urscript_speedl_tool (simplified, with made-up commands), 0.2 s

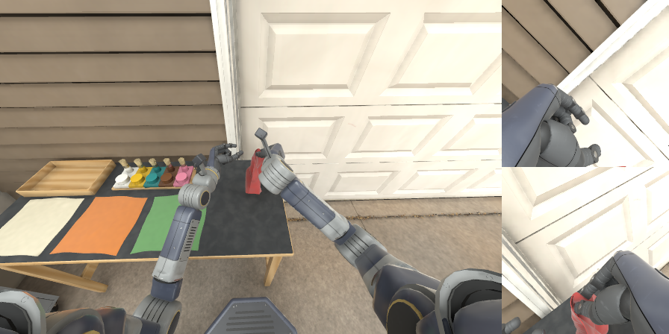R 34 410 472, -53 58 62, 76 0 65, 0, tips 13 38 126, 17 50 125, 6 45 63, -10 43 56, -22 42 51. L -54 404 483, 82 9 57, 57 0 -82, 18, tips 15 -24 124, 15 -70 125, 6 -43 74, -10 -41 66, -21 -39 60. Base. Camera 673, 0 72 70, 100 0 0

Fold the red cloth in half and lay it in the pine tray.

right: speedl(in_tool([0.033, -0.003, -0.048, 0.35, -0.24, -0.40]), a=5)
right: rq_move(255)
right: set_thumb([0.000, 0.000, 0.000])
right: set_index([0.000, 0.000, 0.000])
right: set_middle([0.000, 0.000, 0.000])
right: set_ring([0.000, 0.000, 0.000])
right: set_little([0.000, 0.000, 0.000])
left: speedl(in_tool([0.008, 0.001, -0.092, -0.04, 0.00, 0.00]), a=5)
left: rq_move(209)
left: set_thumb([0.000, 0.000, 0.000])
left: set_index([0.000, 0.000, 0.000])
left: set_middle([0.000, 0.000, 0.000])
left: set_ring([0.000, 0.000, 0.000])
left: set_little([0.000, 0.000, 0.000])
set_base([0.000, 0.000, 0.00])
